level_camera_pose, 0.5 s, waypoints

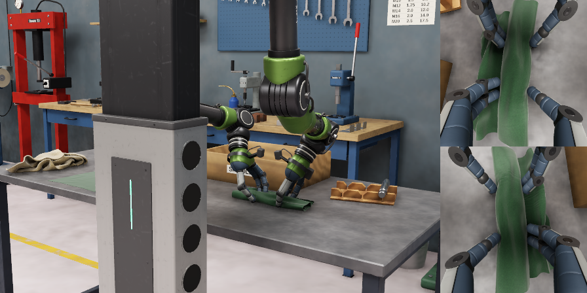R 193 436 1593, -28 90 34, 56 -14 82, 43, tips 0 -31 146, 12 30 147, -12 30 147. L 115 436 1646, 42 90 -13, -56 14 -82, 44, tips 0 31 146, 12 -30 147, -12 -30 147. Base. Camera 458, 0 17 99, 100 0 0
R548609648472590534556486582043t500500500i500500500m500500500 L529609662542590487444514418044t500500500i500500500m500500500 B500500500

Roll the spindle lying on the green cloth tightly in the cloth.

R549609650472590534556486582004t500533488i500472491m500472491 L530609663542590487444514418006t500465486i500529492m500529491
